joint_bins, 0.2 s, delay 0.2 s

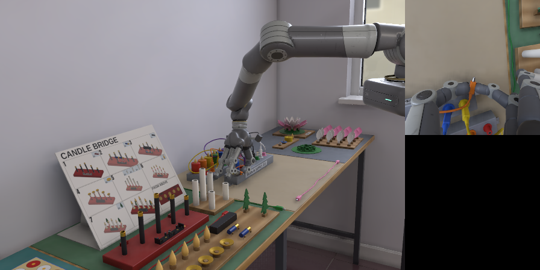R joints 6 83 -52 87 -74 -80 76, 518 -314 48, 6 26 -96, 78 59 21, 8, tips 0 -17 157, 30 101 174, 0 14 160, -30 102 174. Torso joints 916. Base. Camera 798 1182 570, -9 -97 -23, -99 10 -4

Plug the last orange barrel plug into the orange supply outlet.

137 134 132 111 121 118 142 0 128 128 128 128 128 128 128 128 128 128 128 128 128 128 128 128
